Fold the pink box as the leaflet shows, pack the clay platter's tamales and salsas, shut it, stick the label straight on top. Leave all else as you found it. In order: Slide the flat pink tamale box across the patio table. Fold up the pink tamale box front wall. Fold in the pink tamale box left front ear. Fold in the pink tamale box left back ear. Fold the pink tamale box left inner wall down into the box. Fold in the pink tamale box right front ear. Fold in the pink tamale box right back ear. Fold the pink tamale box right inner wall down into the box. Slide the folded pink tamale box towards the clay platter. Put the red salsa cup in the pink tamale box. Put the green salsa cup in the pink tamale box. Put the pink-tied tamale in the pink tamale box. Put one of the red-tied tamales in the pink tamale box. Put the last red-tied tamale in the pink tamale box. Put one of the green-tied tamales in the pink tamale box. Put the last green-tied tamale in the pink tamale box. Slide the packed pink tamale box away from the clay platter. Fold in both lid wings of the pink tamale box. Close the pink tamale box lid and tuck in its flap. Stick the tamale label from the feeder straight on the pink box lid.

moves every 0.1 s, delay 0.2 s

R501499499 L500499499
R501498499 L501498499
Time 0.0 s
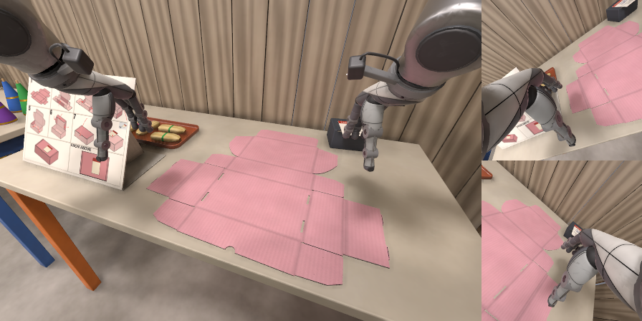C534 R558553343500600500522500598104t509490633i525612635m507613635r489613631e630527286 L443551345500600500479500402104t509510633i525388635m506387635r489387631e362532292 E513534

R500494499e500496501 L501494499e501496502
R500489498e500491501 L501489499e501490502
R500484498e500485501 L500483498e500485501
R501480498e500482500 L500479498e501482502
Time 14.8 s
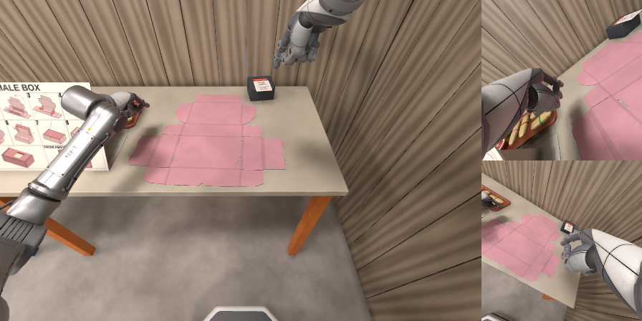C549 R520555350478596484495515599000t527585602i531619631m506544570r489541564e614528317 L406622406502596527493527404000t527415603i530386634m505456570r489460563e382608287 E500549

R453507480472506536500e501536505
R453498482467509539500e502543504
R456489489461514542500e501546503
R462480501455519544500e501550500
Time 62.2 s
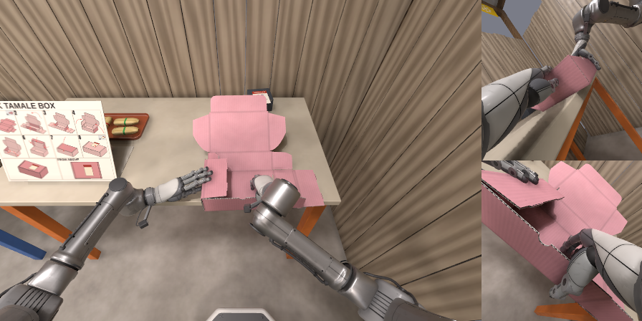C549 R516666350500600503479497598088t511501634i525604635m506607634r489599631e583642265 L460671357569568526437573476041t530397603i529344603m505336611r481343605e392632260 E500549

R504474491497498500500t499491500i500507500m500502501r500511500 Lm499502503r500503503
R506455492498494500500t499490499i500507499m500506500r500513500 Lt500499499
R509446494498491500500m500505500 Lm499502503
R515446499499489500500 Li500509509
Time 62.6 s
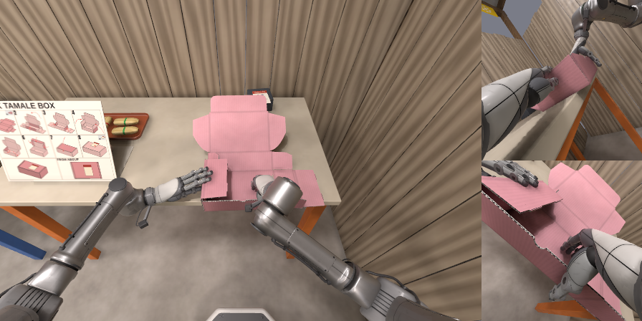C549 R517657346500600501476499597101t509493634i525611635m506610635r489609632e585640268 L460671356569568526437574476040t530396602i529344604m505335612r481344606e392632259 E500549

R524455506500487500500i500501500 Lm500502502
R537472516501485501500 Lm500504504r500502502
R546489523502484502500 Lm500503503
R551499527503484503500 Li499508508m500504504
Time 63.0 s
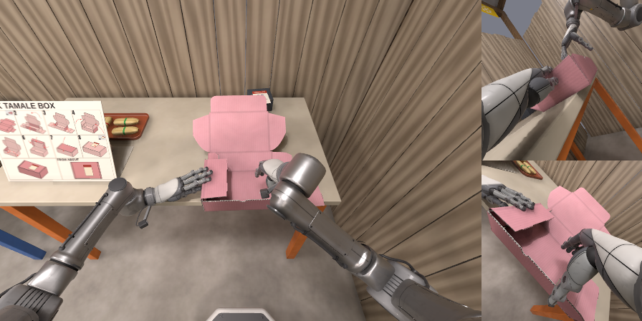C549 R524640348499600501462498592104t509490633i525613635m506613635r489613632e595634276 L460671356569568526437574476039t530395601i529345605m505334610r481344606e392632259 E500549

R551503528503485503500 Lm499503502r499501501
R551504528503485503500 Lt500501501m499504503
R551505528503485503500 Lm500503502
R551504528504485503500 Lm500504503r500500501
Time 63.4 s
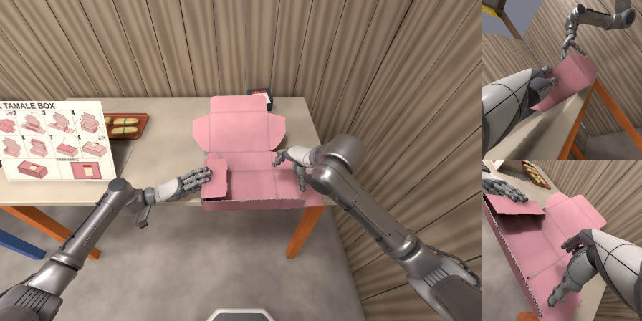C549 R544640359496600504442494581104t509490633i525612635m506613635r489613632e614623274 L459671356569567526437574476039t530395601i529346605m505334611r481345606e391632259 E500549

R551504529504485503500 Lm500502500r500499500
R551504529503485503500 Li499507507m500502501
R551504529503486503500e514476514 Lm500500498r500500499
R550504528503486503500e506481518 Lm500500498
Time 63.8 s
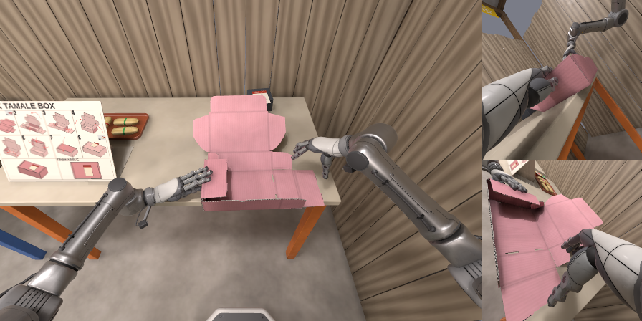C549 R564642371490599507426488566104t509490633i525612635m506613635r489613632e626611276 L459671356569568526437574476039t530395601i529345604m505335612r480343605e391632259 E500549

R542503524503488502500 Lm500499498r500501501
R524501513502493501500 Lm500499500r500501500
Li499508509r501502501
R500499499 Lr501501500
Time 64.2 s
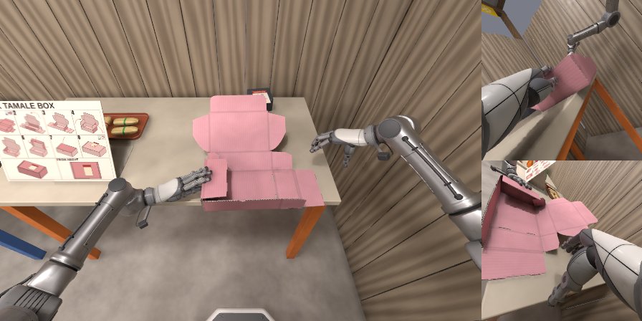C549 R583644382485599508415483551104t509490633i525612635m506613635r489613632e627604282 L459671356569568526436573476039t531395600i529345604m505335609r481343605e391631259 E500549

Lr501502501
Lr500501499
Lr501502500
Rt501510503i500506498m500503500r500501500 Li499509509r500500498
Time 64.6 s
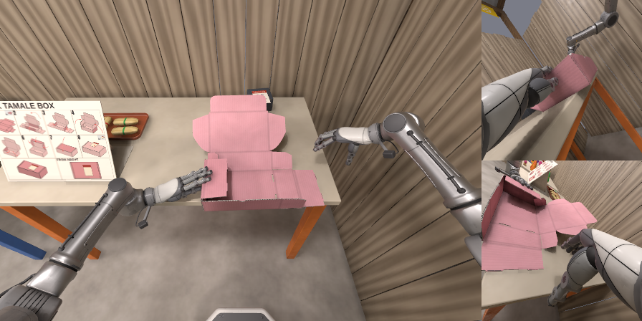C549 R583644382485599509415483550104t509490633i525612635m506613635r489613632e628604282 L459671356569568526437574476040t530396601i529344604m505334610r481343605e391632259 E500549

Rt506541505i501519491m500515498r499508498 Lr500499496
Rt513578494i503534479m499529492r497517495 Li499510510r500500498
Rt518593474i503533476m499539483r494532483 Lr500500501
Rt515572467i503525477m499535479r493534476
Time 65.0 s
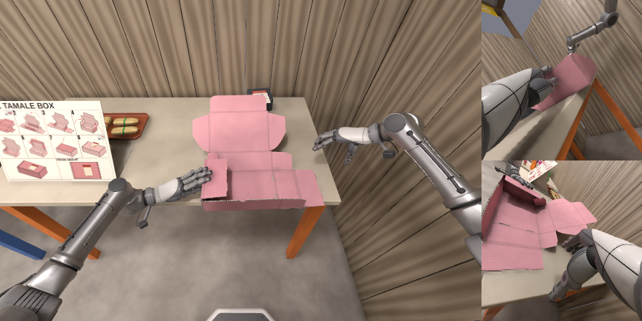C549 R583644382485599509415483550085t515529638i526631626m506629633r488621630e628604282 L459671356569568526436573476040t530395601i529344603m505334610r481343602e391631259 E500549

Rt509539474m499520486 Li498510511r500500502
Ri501505494m499510490r498511489 Lr500501502
Rt502507492i500503496 Li498511511
R499501501501500501500i500500499 Li498511512
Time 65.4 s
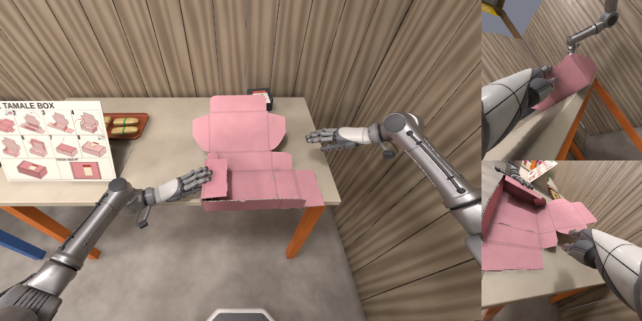C549 R583644382485599509415483550042t529599607i529653608m505662614r481654607e628604282 L459671356569568526436573476040t530395601i529344603m505334610r481342604e391631259 E500549

R496514513503503504500i500500499m500501499 Lt500501501
R492530526506506508500 Li499511512
R489539535508508511500i501504494 Li499511511r500501501
R488541536509508511500 Li499510511
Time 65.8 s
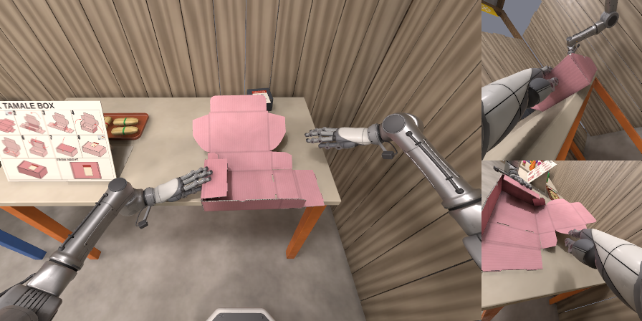C549 R582647386481598512417478552037t530604601i528650611m504666610r481656605e623608284 L459671356569568526436573476041t530396602i528344603m505334610r481343605e391631259 E500549

R487540535509508510500 Li499511511r500501501
R485539533508508509500i500504495 Lt500499500r500501502
R477533523506506507500 Li499511511
R468526512504503504500 Lt500499499i499512512
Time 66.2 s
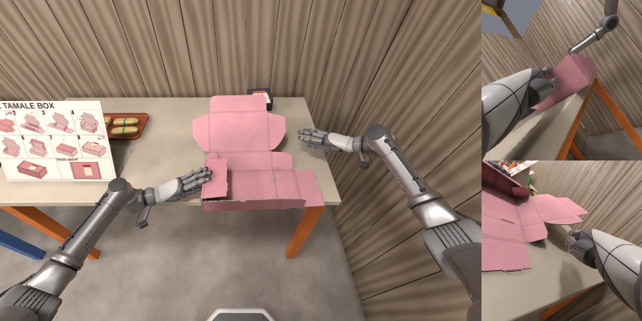C549 R577664401468592524428460557038t530604601i529652609m504666610r481656605e608615292 L459671356569568526436573476041t530396602i529344604m505334610r481343605e391631259 E500549

R463515504 Lt500499500r500501501
R461506501502499500500 Lr500502502
R463500499501498500500 Li498513512
R465496498501497500500 Lr500501500
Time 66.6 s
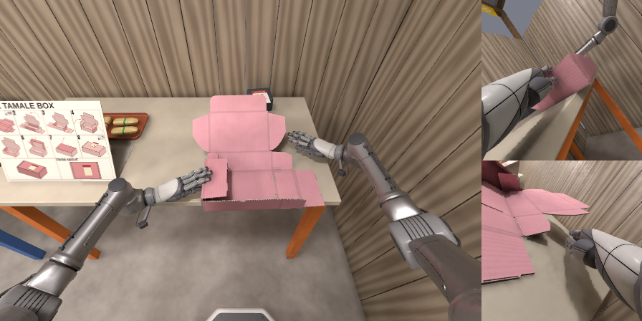C549 R562673406464588530432453557038t530604601i528652608m504666610r481656605e598620295 L460671356569568526437573476040t530396602i529344604m505334610r481343605e391631259 E500549

R475489494501497500500 Li499513512r500501501
R487482490501496501500 Lt500500499i499513512r500502501
R496477488501492501500 Li499513513r500502502
R499477487500488500500
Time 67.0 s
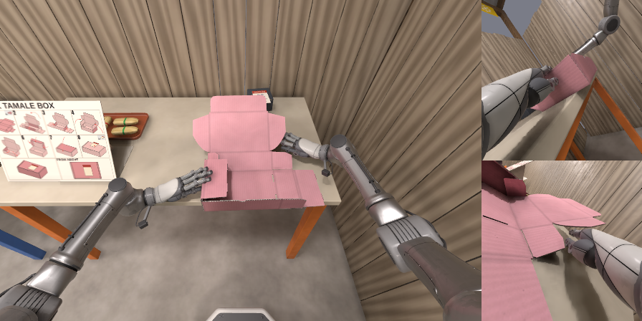C549 R552669404462588529430452553038t530604601i528652608m504666610r481656605e597622293 L460671356569568526436573476040t530396602i529345604m505334610r481343605e392631259 E500549

R499477487499486499500i502503495 Lt500499499r500503503
R500479485498486498500i502504494 Lt501497497
R500479483498486497500i502504494 Li499512512
R500480482498486496500i502504493 Lt500499499r501503503
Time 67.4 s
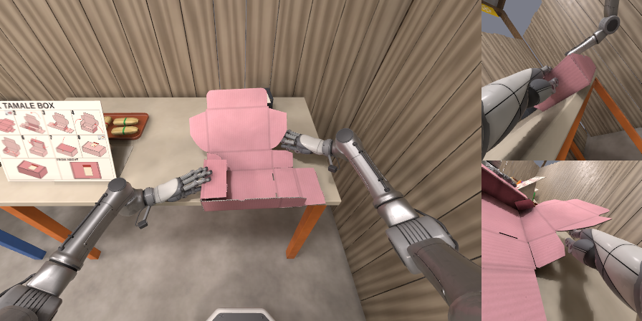C549 R551661398459589521421454540038t530604601i528652609m504666610r481656605e602618294 L459671356569568526437574476040t530396601i529346605m505334610r481345606e391631259 E500549

R499482481497486494500i501504493e512483508 Li499511511
R499484480496487492500i501504492 Lr501502503
R501486478497489491500
R501488477497492492500i501502494 Lt500501501
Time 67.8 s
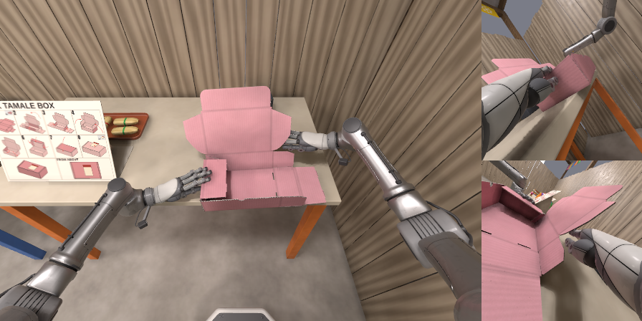C549 R551655391463592512412461527039t530604601i529654607m504666610r481656605e607613296 L459671356569567526437574476038t531395600i528346605m505334610r481345606e392632259 E500549

R501490476497494492500 Li499511511r500501501
R502492478498496493500t500499501i500502498 Lr500500501
R504495495t500499501i500500501 Lt500500501i499510510
R507498515500499500500t500499502 Lr500501501
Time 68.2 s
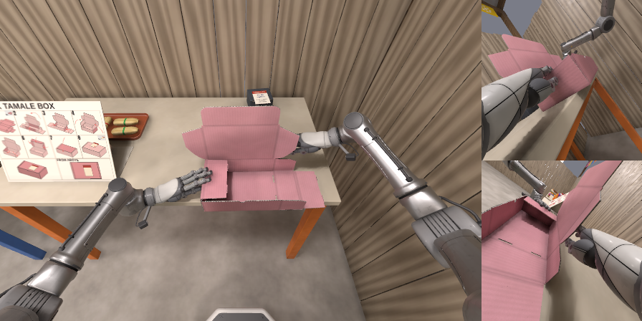C549 R552650381475597505405474519041t530604601i529657599m504666610r481656605e613611293 L460672356569568526437574476039t531395600i529346605m505334610r481344606e391632259 E500549

R517499523500501502500t500501499i500498503 Lt500501501r500504504
R530499519500502502500i500498504 Lt500501501r500505505
R545498510500503501500i500498504 Lr499500500
R553498503500504500500 L499506498i498510510r499500499
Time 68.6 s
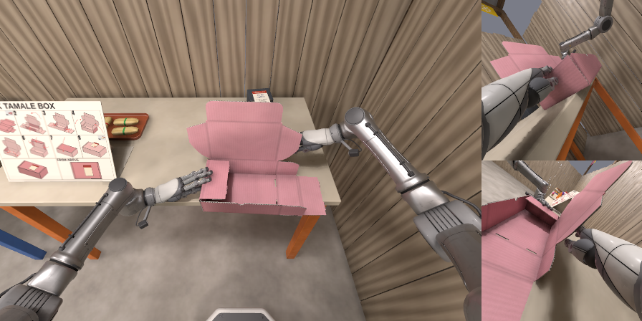C549 R557650386474596505406473519041t530604602i529656601m505666610r481656605e612607298 L460671356569568526437574476039t530395601i530346605m505334610r482344607e392632259 E500549

R557499499500505500500 Lt500499499r499499498
R554499498500505500500 Li498509509
R536499499 Lr499500498
R514499499 Lr500500498
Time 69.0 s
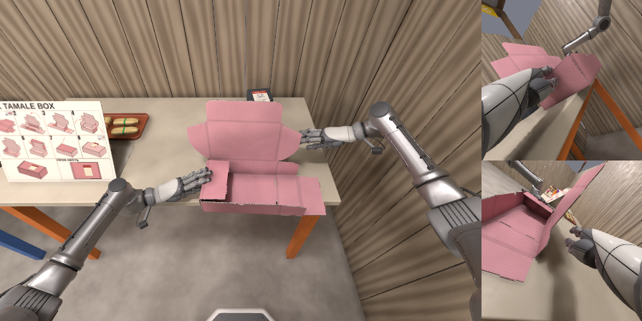C549 R579649388473596507407472524040t530604601i529655605m505666610r481656605e618603295 L459671356569568526437574476039t530396602i529346605m505334610r481344606e391632259 E500549

R501499500 Lr500500497
hold
Lr500502500
Lr500501498
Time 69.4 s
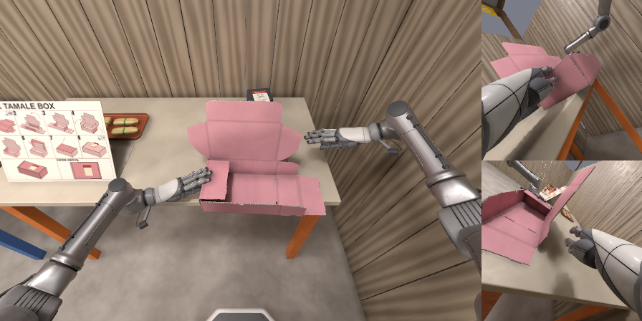C549 R585649388473596507408472526040t530604601i529655605m505666610r481656605e619602295 L459672356569568526436573476039t531395601i529345605m505334610r481344605e391632259 E500549

Li498509510r500501502
Lt500501500r500500501
hold
hold
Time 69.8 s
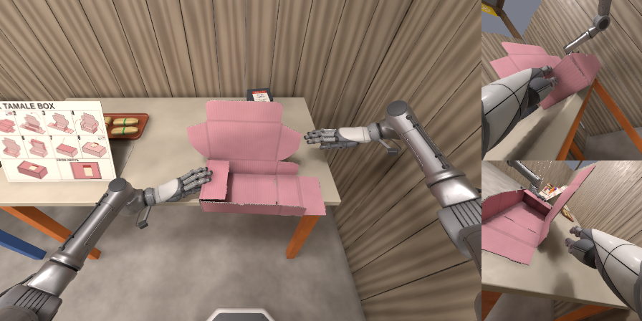C549 R585649388473596507407472526040t530604601i529655605m505666610r481656605e619602295 L459672356569568526436573476039t531395601i529344604m505334610r481344604e391631259 E500549

Lt500500501i499511511r500501502
Ri500499501m500499501
Rt499498502i501493507m500481516r500492508
Rt498492503i502480518m500420524r502449526 Lr500501502
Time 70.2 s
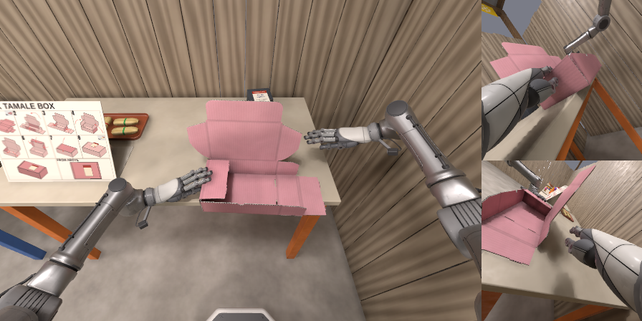C549 R585649388473596507407472526040t530604601i529655605m505666610r481656605e619602295 L459672356569568526436573476040t530396601i529344604m505334610r481344605e391631259 E500549

Rt498486501i502474520m501385486r506398505 Lt500501501
Rt497483501i501473518m501405445r508398454 Lr500500501
Rt498490499m501459438r506441434
Rt499494500 Lt500500499r500499500
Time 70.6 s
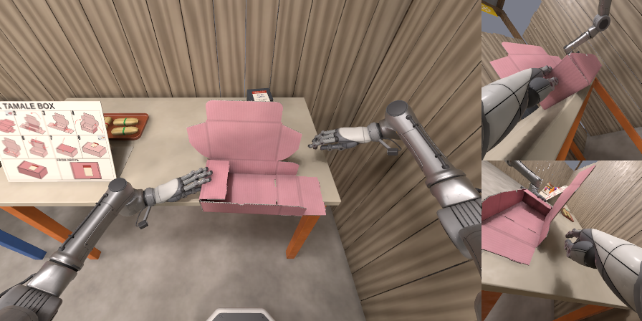C549 R585649388473596507407472526000t529595602i531632624m505562619r485574625e619602295 L459672356569568526436573476040t530396601i529345604m505334610r481343605e391631259 E500549

Rt500498498i500497501 Li499510510r500501501
Rt500499498m500501497r500500496
R498496490500501499500t500499500m500500497 Lt500501501
R496489470500502498500t500498502r500500499 L500505499t500501502r500500499
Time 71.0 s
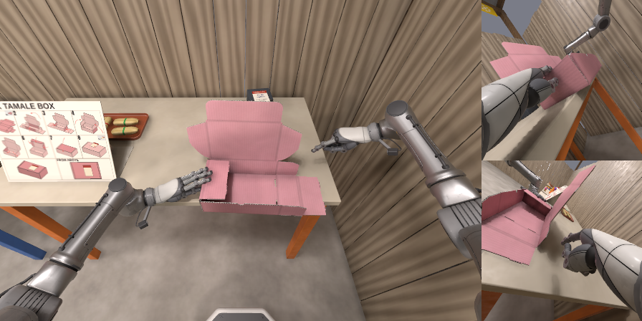C549 R585649388473596507407472526000t528587600i531619631m505543572r489540564e619602295 L459672356569568526436573476040t530396601i529345605m505334610r481343606e391631259 E500549

R494484452500503498500 Lr500501501
R492483444499503499500e533503447 L501504498i498510510r500500499
R491484443499503499500e530498450 Lt500499499
R492484445499502499500e525496452 L501505499t500498498i498509509
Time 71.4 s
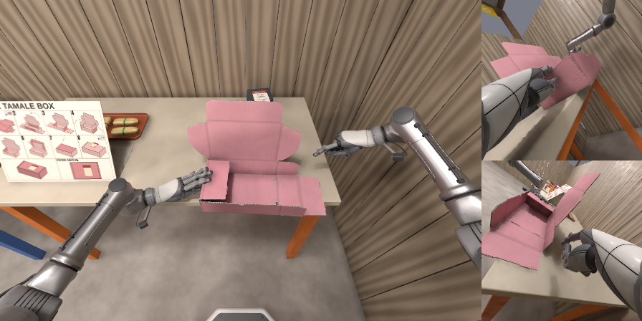C549 R584645375476597508408475529000t527586601i531619631m505543570r489540563e630605278 L460671356569568526437573476040t530396602i529346605m505334610r481344606e391632259 E500549

R488484447499502499500 Lr500499498
R479486452498501499500 Li498508508r499499497
R466491464 Lt500499499r499499497
R454497483499499501500 Lr499499496
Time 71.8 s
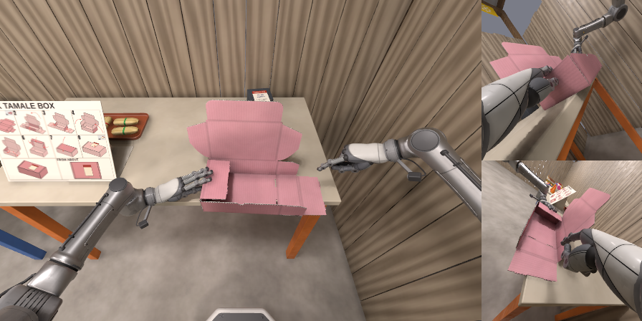C549 R580638353480598508408478533000t527585601i531619631m505543570r489540563e639602259 L460671356569568526436573476040t530396602i529346606m505334610r481344606e391632259 E500549

R446502498500497502500 Li498507508r499498495
R443503504500496502500 Lr500497495
R443504505500497502500 L499504499i497508508r501500500
R444504505501497502500 Li497508509r501501503
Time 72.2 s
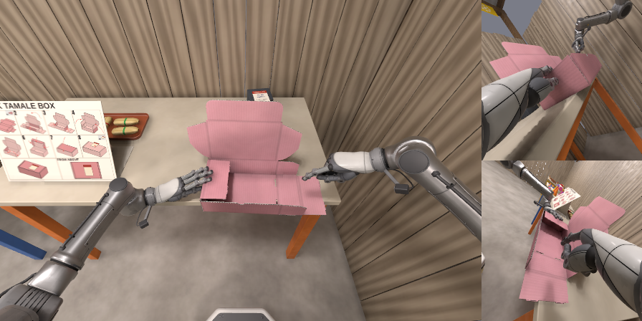C549 R561637347479598507407478531000t527585601i531619631m505543570r489540563e634608264 L460671356569568526436573476040t530396602i529345604m505334610r480343603e391631259 E500549

R444504505501497502500e467523526 Lr500502504
R444504505501497502500 Li497509509r500501502
R444504506501497502500
R444504506501497501500 L499504499
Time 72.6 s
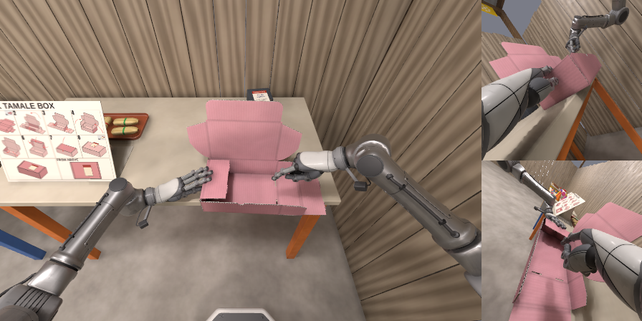C549 R537639349476597506407476527000t527585601i531619631m505543570r489540563e621617275 L460671356569568526436573476040t530396602i529344603m505334610r481343605e391631259 E500549

R444504506501498501500 Li498509509
R444505506501498501500 Lt500500499
R450508505501498500500e460513519 L499504499
R461513504 Lt500499498
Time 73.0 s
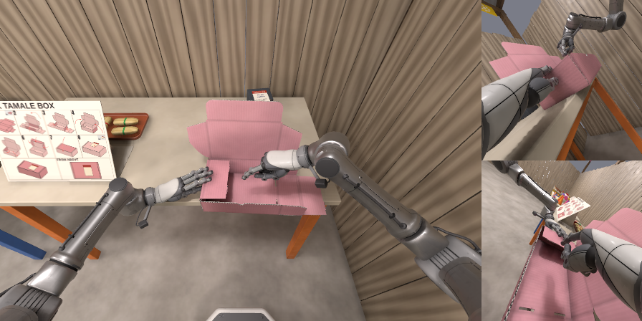C549 R514641352475597505406474523000t527585601i531619631m505543570r489540563e606622285 L460671356569568526436573476040t530396602i529345604m505334610r481343605e391631259 E500549

R476519502 L499504499
R489522501 Lt500501501
R498524500 Lt500501501
R501523500 L499504499
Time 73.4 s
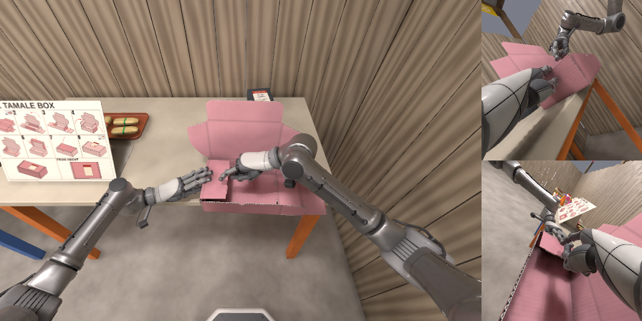C549 R499649353475597505406475521000t527585601i531619631m505543570r489540563e596626288 L460671356569568526436573476040t530396600i529345604m505334610r481343605e392631259 E500549

R500523499 Lt500501502
R498523499 Li499508509
R497520500i500498501 Lt500500501i499508509
R498512500 Lt501498497
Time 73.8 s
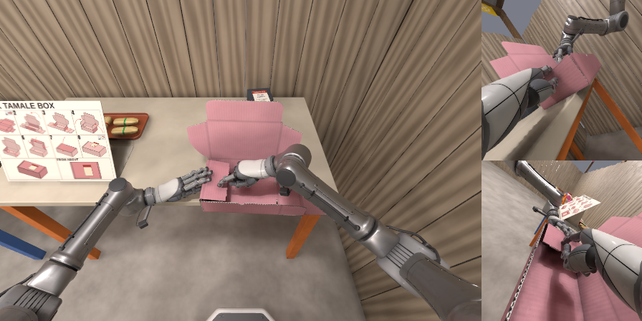C549 R499657353475597506406474521000t527585601i531621630m505543570r489540563e594629285 L460671356568568526436573476040t530396602i528346605m505334610r481343605e391631259 E500549

Ri500495502 Lt500498498i499508509
Ri499495502
Ri499495502 Lt501496496i499508509
R499503500500499499500i499495502 L499504499t500501500i499508508e497497503
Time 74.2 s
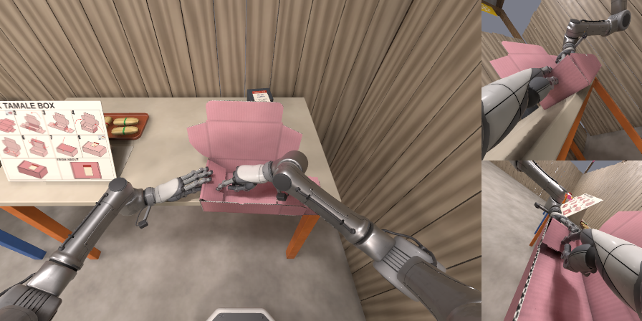C549 R498661354474596506406473521000t527585601i531620630m505543570r489540563e594629284 L460671356568568526436573476039t531395601i529344604m505334610r481343605e391631259 E500549

R496509500 L501502498t500501501i499507508
R493514501 L502500498499500503500i500508508
R492515500i500497501 L503498497t500500501i500508508
R492513500 L504497497t500501501i500507507
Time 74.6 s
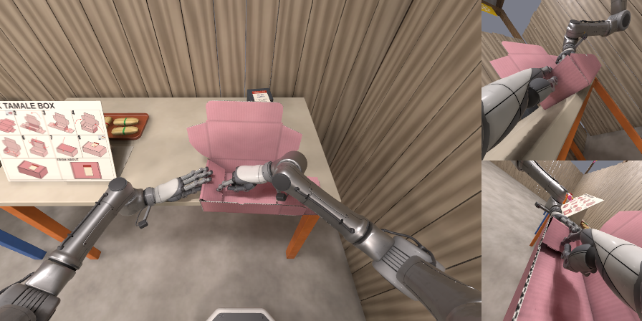C549 R497663354474596505406474521000t527585601i531617632m505543570r489540563e592630284 L460671356568569525436573476038t531394600i528345605m505334610r481343605e390630259 E500549

R493511499i501500500 L505497497500500502500i500505505
R493508499i500502499 L504497497t500500501
R491503499i500503499 L503499498t500499499
R489499499 L503500498t500499499i500503502
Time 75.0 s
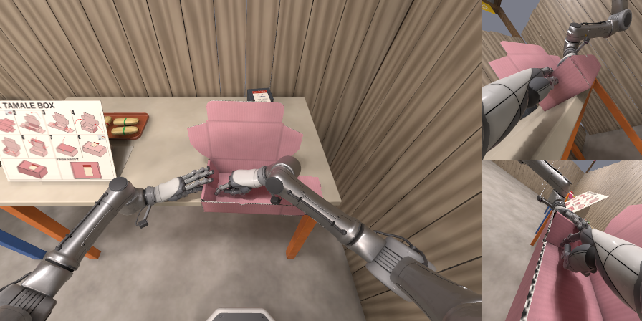C549 R494668354475597505406474521000t527585601i531614633m505543570r489540563e589631284 L461670355567570525435572475038t530396602i528350610m505334610r481343605e389630258 E500549

R487499500i501505499 Lt500499499i500502502
R486500500i501508498 L505501499t501498497i501499500
R485500499i501514497 L506501499i501497498
R484501499i502519496 Li501496496
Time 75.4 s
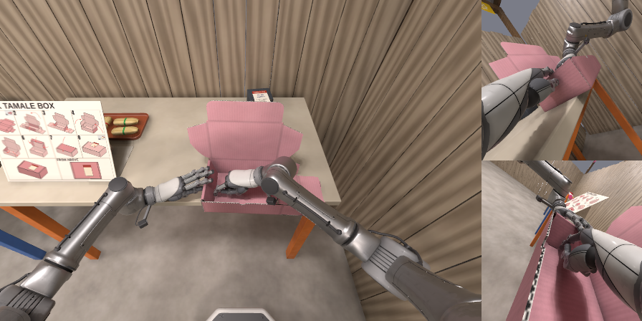C549 R490667354473596506406473520000t527585601i529601635m505543570r489540563e587631286 L461669355567570525435572475038t530398604i528352612m505334610r481343605e389630258 E500549

R484501499i503525494 L507500499i501496495
R487501499i504529493 L506500498499500504500
R492501499i504529492 L502501497498500509500t501495494
R497499498i503528491 L499501496497500512500t500498498i500499499
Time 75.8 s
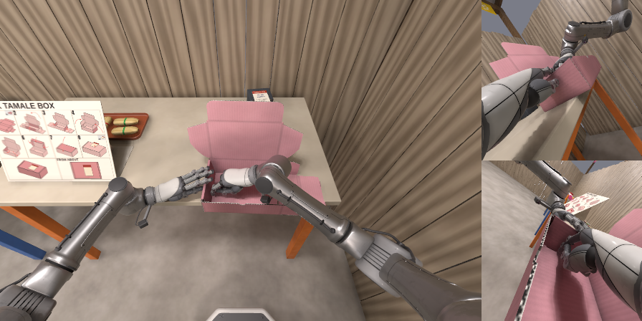C549 R486667354474596505406473520000t527585602i529602635m505543570r489540563e583632287 L461669355568569525435572475041t530397603i529347606m505334610r481343605e389630258 E500549

R499499498i503530489 L499501495497500513500
R500499499i503530488e496502499 L498502495496500513500t501497496
R500498499i503530487 L496504495496501514500t501498497
R501497499i503529487 L497505496497501512500
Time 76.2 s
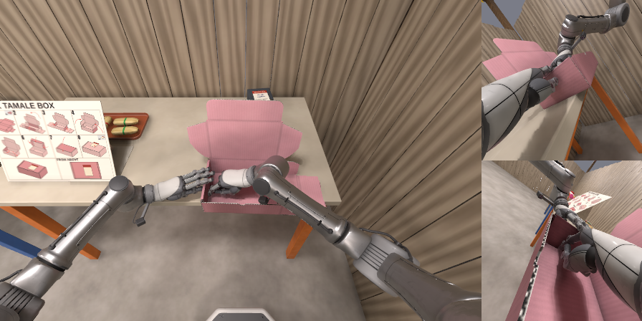C549 R486668354475597505405475520000t527585602i530607635m505543570r489540563e583632286 L459670354559578522427563472040t531395600i529344603m505334610r481342603e383625259 E500549

R504496500i503528487 Lt500499499i500503504
R506496500i503526487 L501506497t500499500i500504505m500502503r500505505
R506495500i502522487 Li500505506r500505506
R506494499 Lr500506507
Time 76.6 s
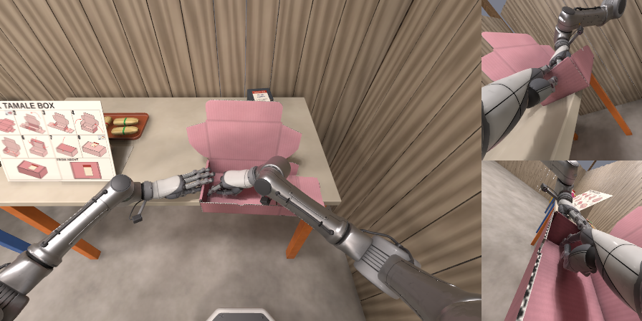C549 R489669354476597505405476520000t527585602i531619632m505543570r489540563e585632285 L457669354552583520422555470040t531394599i529341600m504333608r481339600e379622260 E500549

R508494499i502518488 Li500506507m501503504r500505506
R511493499i502517488 Li500506507r500506507
R512492499i501512491 Li500507508r501506507
R511493499i501505496 Lm501505505r501506508
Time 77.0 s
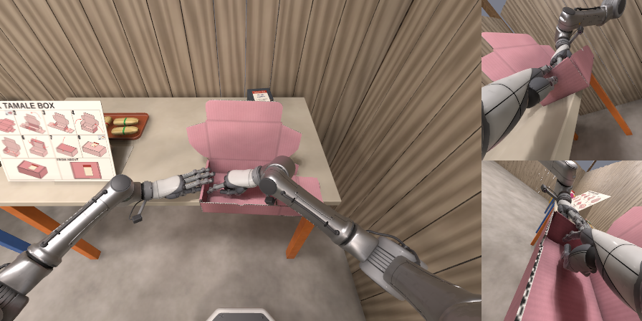C549 R492667354476597506405475520000t527585602i533634623m505543570r489540563e588631285 L457669354552583520422555471040t531394599i528343602m504332608r480341601e379622260 E500549

R507496500i500499501 Lm501505505r501506508
Ri499484511 Lt500501500i501506507r501508509
Ri498482512 L501507498498500504500t500501501m501503504r501509510
Ri498485509 Lt500502502i501507507m501503504r501509510
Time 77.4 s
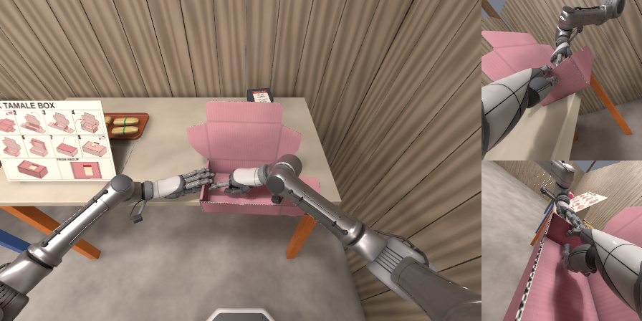C549 R495665354475597506406474521000t527585602i534641618m505543570r489540563e591631284 L457669354551583520422555471038t531394599i528344603m504335610r481341602e379622260 E500549

Ri499489505 Lt500500501m501503503r501509510
Lt500501501m501503503r501509510
Lt500501501r501510510
R501500500 Lt500501501
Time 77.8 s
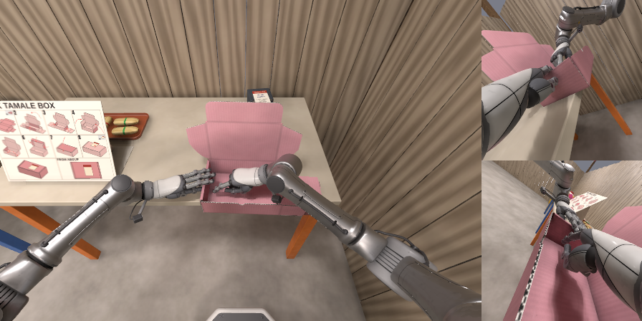C549 R495665354475597506406474521000t527585602i531620631m505543570r489540563e591631285 L457669354551584520422555471037t531395601i529347606m505336611r481342603e379622261 E500549

R502500500 Li500504505r500510510
Lt500501501r500510511
Lm500501502
Li500505506
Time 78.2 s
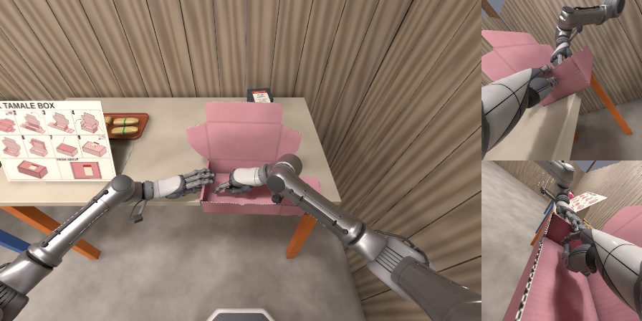C549 R496665354475597506406474521000t527585602i531619631m505543570r489540563e591630285 L457669354551584520422555471039t530396601i529346605m505336611r481343604e379622261 E500549

R501498500 Lm500501501r500511511
R508489499499502499500 L498503498t500499499i500505506m500501501
R517478498499504497500 L497498498
R524469497499505496500 L496494498i500504505r501510510
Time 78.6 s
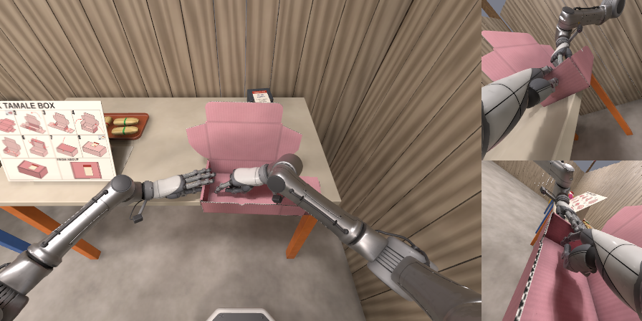C549 R498662354476597505406475523000t527585602i532619631m505543570r489540563e592630284 L457668353551584520422555471039t530396602i529346606m505335611r481344606e379621260 E500549

R526464496499505495500 L495490498498501504500i500504504m500499499
R528459495498506494500 L494485498498501504500i500500499
R531457493498506494500e521485505 L495480499498502505500i500499499r500506505e487482510
R538465487498504495500e527485498 L497476500498503506500i500495495r500498498e486478514
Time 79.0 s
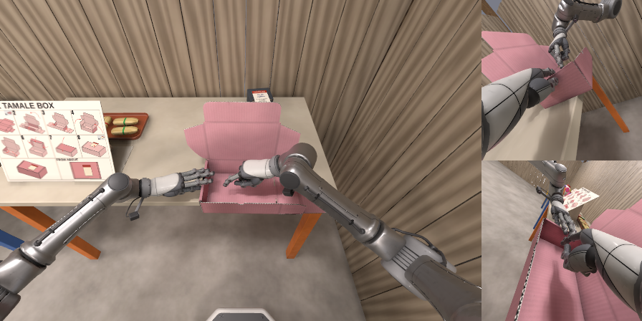C549 R507650352483598506406482529000t527585602i532619631m505543570r489540563e600626284 L455665353548586518419551471036t530395601i529350611m505335611r482352614e376618261 E500549

R546478481498501495500e534485488 L498474500498504508500i500496496r499492492
R551490477498500495500 L501473500497505508500i500497496r500491492
R552497474498499496500 L503473501497505508500i500497496r500494494
R552500474497499496500 L508475504497504509500i500498497
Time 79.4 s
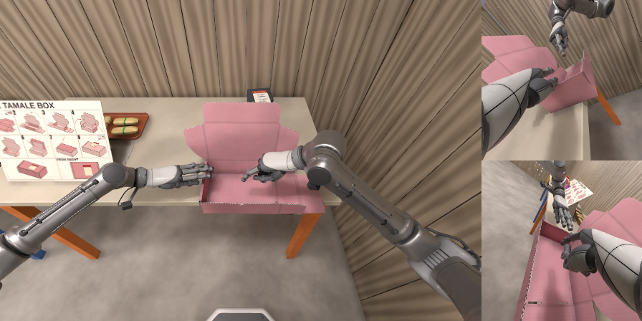C549 R525639346490599505406489533000t527585602i532619631m505543570r489540563e613621279 L454655353540591513413542473039t530395601i529345605m505334611r481346608e370609266 E500549

R552501474497499496500 L513478506498502509500i500499498
R552501474498499496500 L518479508498501509500i500499498
R552501474498498496500e534477464 L520480509498501509500i500499498
R550506474498499495500e529479464 L521480509498501510500
